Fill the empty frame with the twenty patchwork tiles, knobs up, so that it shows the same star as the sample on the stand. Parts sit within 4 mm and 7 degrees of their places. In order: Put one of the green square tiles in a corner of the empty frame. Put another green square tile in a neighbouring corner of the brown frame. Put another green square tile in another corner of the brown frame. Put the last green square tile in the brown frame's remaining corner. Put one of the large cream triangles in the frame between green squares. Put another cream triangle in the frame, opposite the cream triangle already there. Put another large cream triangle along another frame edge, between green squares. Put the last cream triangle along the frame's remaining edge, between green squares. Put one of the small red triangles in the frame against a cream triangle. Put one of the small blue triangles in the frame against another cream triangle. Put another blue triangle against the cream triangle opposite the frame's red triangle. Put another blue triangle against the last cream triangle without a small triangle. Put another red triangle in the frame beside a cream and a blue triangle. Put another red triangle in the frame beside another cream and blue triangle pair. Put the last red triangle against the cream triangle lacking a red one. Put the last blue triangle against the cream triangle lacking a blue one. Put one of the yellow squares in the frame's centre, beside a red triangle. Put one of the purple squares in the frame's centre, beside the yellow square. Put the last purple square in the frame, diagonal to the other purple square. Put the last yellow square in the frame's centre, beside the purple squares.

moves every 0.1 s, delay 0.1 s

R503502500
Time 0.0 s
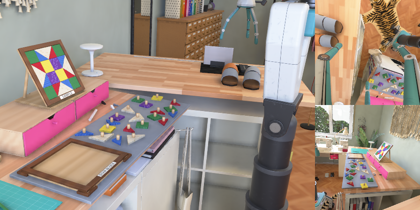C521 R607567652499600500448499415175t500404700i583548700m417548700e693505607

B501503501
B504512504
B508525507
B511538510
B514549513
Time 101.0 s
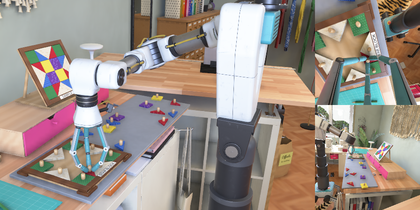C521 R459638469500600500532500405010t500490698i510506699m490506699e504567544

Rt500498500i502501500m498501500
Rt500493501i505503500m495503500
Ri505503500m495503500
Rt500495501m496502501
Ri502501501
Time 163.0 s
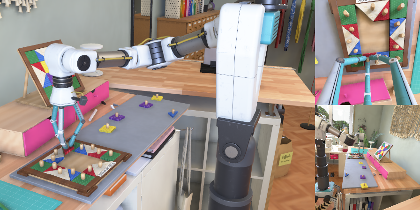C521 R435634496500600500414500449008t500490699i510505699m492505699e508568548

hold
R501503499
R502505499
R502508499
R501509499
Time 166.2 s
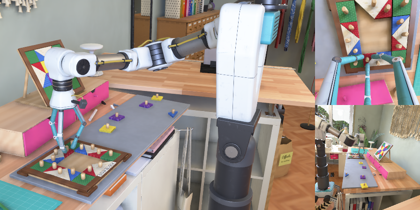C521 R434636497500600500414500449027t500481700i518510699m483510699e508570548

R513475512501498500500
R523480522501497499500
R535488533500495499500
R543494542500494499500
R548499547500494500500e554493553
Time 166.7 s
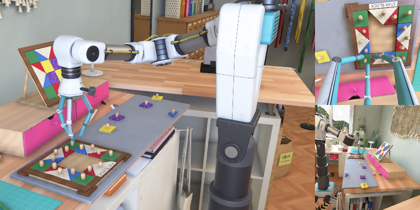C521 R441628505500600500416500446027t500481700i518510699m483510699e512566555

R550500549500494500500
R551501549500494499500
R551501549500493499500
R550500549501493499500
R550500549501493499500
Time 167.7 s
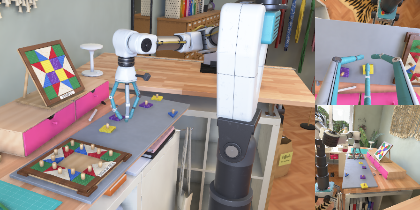C521 R481628545500600499426499433027t500481700i518510699m483510699e559559585

R550500548501493499500
R550500549501494499500
R550500549500494499500
R550500549500494500500
R550500549500493500500
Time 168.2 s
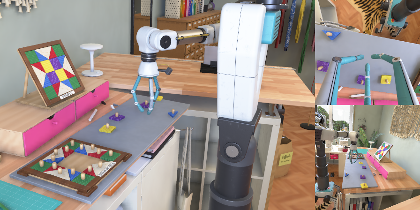C521 R500628565500600500432500426027t500481700i518510699m483510699e585549590

R550501549501493500500
R550501548501494500500
R548501546501494499500
R543502542500495499500
R533505532500496499500
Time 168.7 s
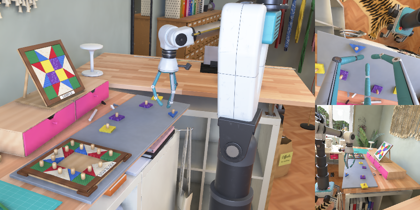C521 R520628585500600500439500421027t500481700i518510699m483510699e609534587

R522507521500497500500
R512507510
R505506503
R502504499
hold
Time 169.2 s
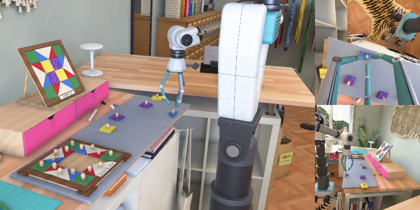C521 R527630592500600499442499419027t500481700i518510699m483510699e616528584

hold
hold
R499507499
R499514500
R499520500
R499522499t500503500i498499500m502499500
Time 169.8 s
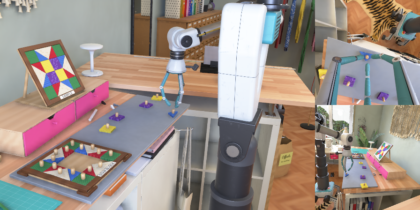C521 R527632593500600500442500419027t500481700i518510699m483510699e616529585

R500519498t500505500i493496500m504498500
R501515498t500505500i496498500
R501509498t500505500i496498500m504498500
R501506498t500504500i496498500m504498500
Rt500501500i499500500m500499500
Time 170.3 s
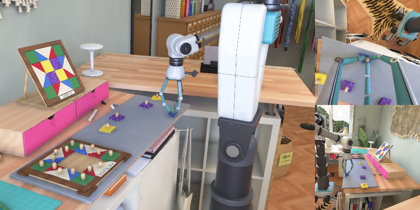C521 R527638593500600500442500419016t500487700i513507699m487508699e614531585

Rt500506498i492496498m507496498
Rt500512495i486492494m514492494
Rt500514495i483490493m517490493
Rt500512496i485491493
hold
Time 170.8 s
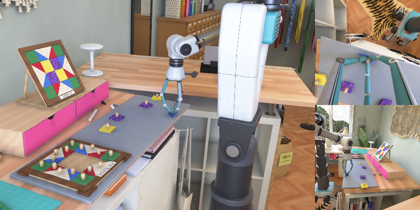C521 R527639593500600500442500419007t500491698i509505699m490506699e614532585

R501500498t500511496
R501496498i486492494m515491494
R501490498
R500480496
R498471493501501500500
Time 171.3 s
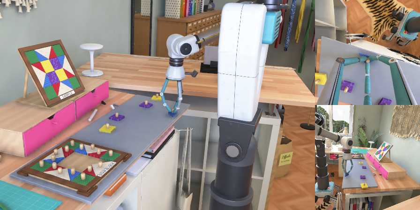C521 R527638593500600500442500419007t500491698i508505699m490506699e614531585

R491471482500504500500t500510497
R484477469500507499500
R475487454500509499500
R469494444500511499500i487492494m514492494
R465498437500513500500t500509497i488493495m513493495e459529511
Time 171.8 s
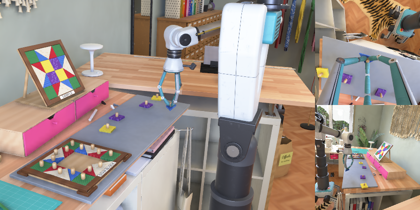C521 R523628586500600500437500422007t500491699i508505699m490505699e612532586

R464500434500514500500
R464501434500514500500m512493495
R464501433500514500500i489493495
R464501433500514500500t500508497
R465501433500514500500
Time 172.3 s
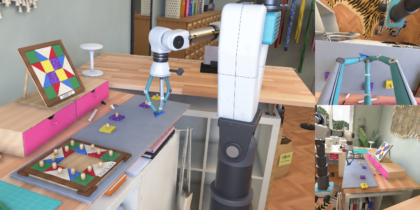C521 R508628561500600500424500435008t500491699i509505699m490505699e594544590

R465501433500514500500
R465502433500514500500
R464501433500514500500t500510497i487493495m514492495e440525487
R464501433500514500500e440522483
R464501433500513500500e441519479
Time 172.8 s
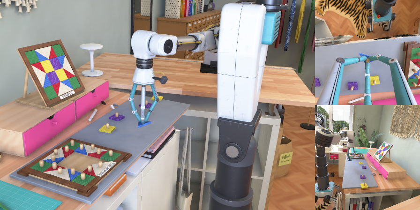C521 R494628536500600500413500451008t500491699i509505699m490505699e567559586

R465501433500513500500t500509497i488493495m513493494
R465501433500514500500t500508497i489494496m512493495
R465501433500514500500t500507497i490495496m511494495
R464501433499514500500t500507498m510494496e449505470
R465501434499514500500e450495471
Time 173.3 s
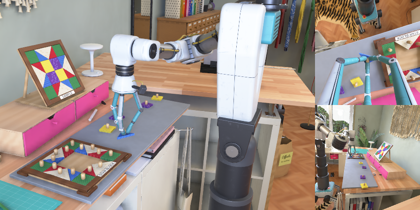C521 R479628510500600500405500468008t500491699i509505699m490506699e538569574

R467503437500513501500t500508497i488493495m513493494e456494471
R470506443500512501500i489493495m513493495
R478512456500509501500i490494496m511494496
R486517471500506500500i489494495m512493495
R493517485t500509497i487493495m514492494
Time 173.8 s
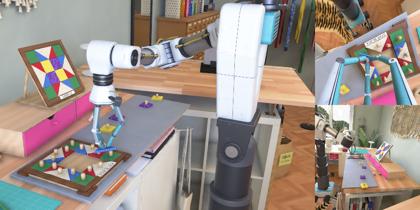C521 R466629487500600500401500485008t500491698i509505699m490506699e517570557

R497514493
R499509497t500510497
hold
Rt500509497
R501502498
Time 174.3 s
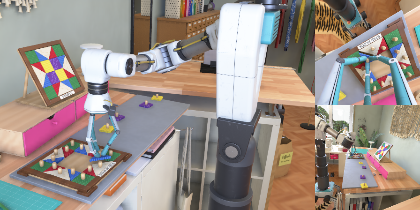C521 R464634484500600500401500487007t500491699i509505699m490506699e516573554

Rt500508497i488493495m513493495
Rm512493495
Ri489494496
hold
Ri488494495
R501503497500499500500
R502505497500498500500
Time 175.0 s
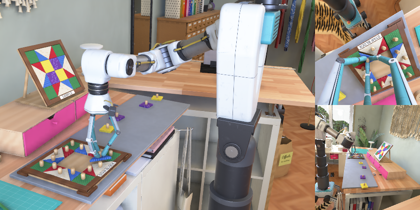C521 R464634484500600500401500487008t500491699i509506699m490506699e516573554

R502508497
R502509498i488493495m513493494
R502509498
R503508498
R504506498t500509497m514492494
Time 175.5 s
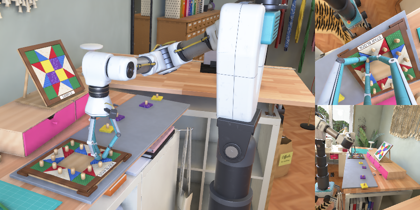C521 R465636484500600500401500486008t500491699i509505699m491506698e516574554

R505505498i486492494m515492494
hold
hold
hold
Rt500507498i490494496m511494496
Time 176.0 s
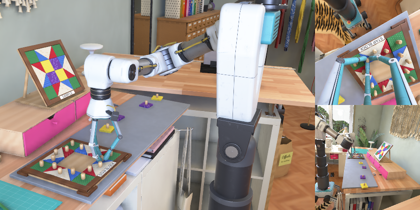C521 R466638483500600500401500485009t500490699i509506699m490506699e517575554

Rt500502499i497498499m504498499
Rt500499500i501500500m499500500
Rt500499500i501501500m499500500
Rt500498500i501501500m499501500
Rt500497500i502501500m498501500
Rt500494500i505503500m495503500
Rt500493500i505503500m495503500
Ri504502500
Rt500497501
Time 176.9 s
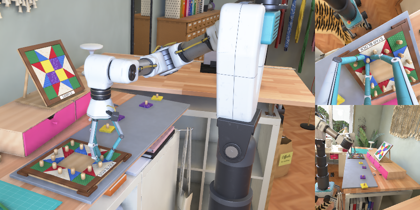C521 R466638484500600500401500485024t500482699i515509699m484510699e517575554

hold
R500501498i501500500
R499500498
R499497498
R499492498
R500483499500499500500
R500475503500498500500
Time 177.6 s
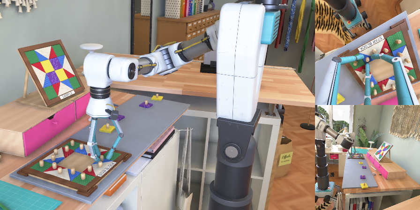C521 R465636484500600500401500485027t500480700i517510699m483510699e517575554

R499475516500494500500
R498480530501490499500
R497489547501484499500
R496495557500481499500
R496499565500478500500
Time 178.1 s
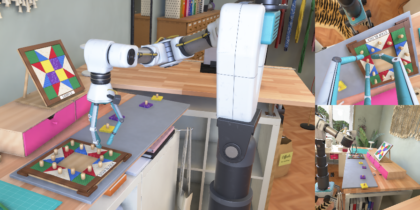C521 R464628494500600500404500474027t500480700i517510699m483510699e519569560

R496500568500477500500
R496500568500477500500e544476540
R496500568500477500500
R496500568501477500500
R495501568501477500500
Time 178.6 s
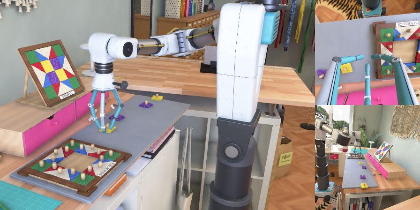C521 R463628521500600499416500445027t500480700i517510699m483510699e532561574

R496502564501478500500
R496503558500480500500
R497505544500485500500
R499507529501490500500
R500507514
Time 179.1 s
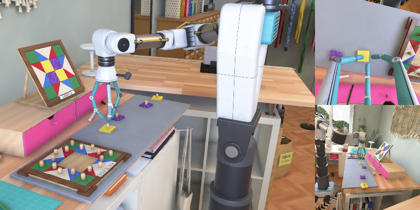C521 R461629545500600499434500425027t500480700i517510699m483510699e543556581

R500506504
hold
hold
R500501498500500500500
hold
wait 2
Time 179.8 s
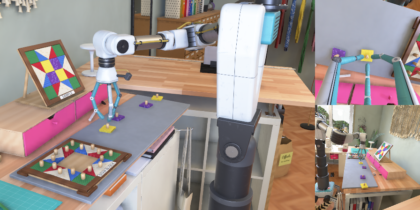C521 R461630548500600500436500423027t500480700i517510699m483510699e545556582

R500507499
R499513500
R500520499
R500521499t500503500i498499501m501499501
R501519498t500505500i496498501m506496501
R500514498t500505500i496498500m504498500
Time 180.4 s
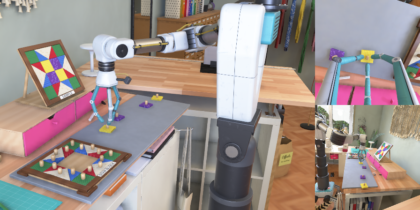C521 R461635548500600500436500423026t500481700i517510699m483510699e545558581

R500509498t500505500i495497500m505497500
Rt500503499i496498498m504498498
R501503497t500509496i488493495m513493495
Rt500502499i497498499m503498499
Rt500508498i489494497m510494497
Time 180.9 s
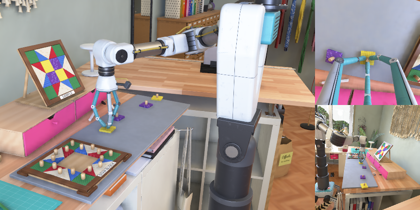C521 R460639548500600500436500423009t500489698i510506698m491505698e545560581

Rt500516494i479488491m519488491
Rt500521491i474485487m525485487
Rt500519493i477486489m523486489
R501500498t500517494i478487490m522487490
R501496498t500516494
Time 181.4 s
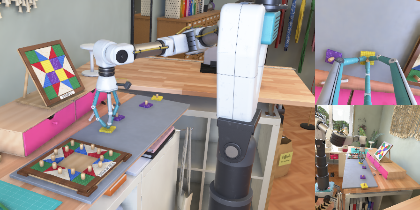C521 R461639548500600500436500423007t500490698i508505699m492505698e545560581

R501491498i479487490m521487490
R500480497m520487490e502487505
R499471493
R495471482500501500500
R491477469500502500500
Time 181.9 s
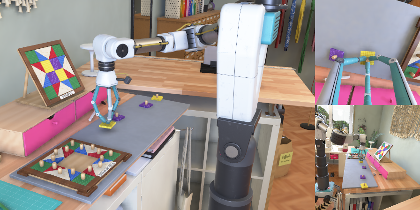C521 R460633547500600500436500423007t500490698i508505699m492505698e545557581

R486487454500503499500
R483494444501504499500
R481499437500504499500
R481500434500504500500
R481500433500504500500e465505475
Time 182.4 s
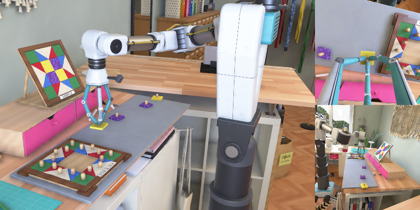C521 R454628529501600500433500426007t500490698i508505699m492505698e533558575

R481501433500504500500
R481501434500505500500t500515495
R480501434500505500500
R481500434500505501500
R481501434500504501500
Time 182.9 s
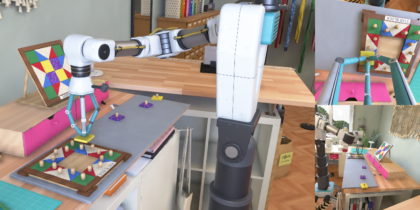C521 R446628503501600500428500430007t500490698i508505698m492505698e516561561

R482503438500504501500i480488491m519488491
R484506443500504500500t500515495i481488491
R488512457t500514495
R492517470
R497517484m518489492
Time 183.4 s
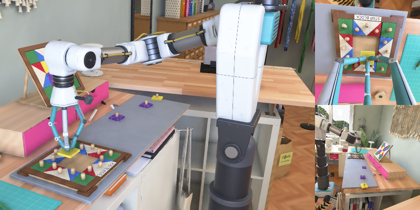C521 R439630482501600500425501434007t500490698i508505699m492505698e503564544

R499513492
R500508497
hold
hold
hold
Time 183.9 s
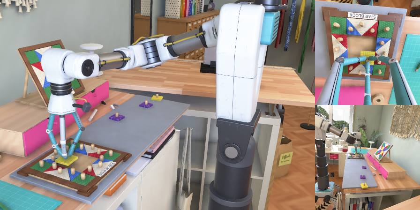C521 R438634479500600500425500434007t500490698i508505699m492505698e502566541

hold
R501504499500501500500
R500507499
R500510499
R500510499e506499510
R500509498
R500507498
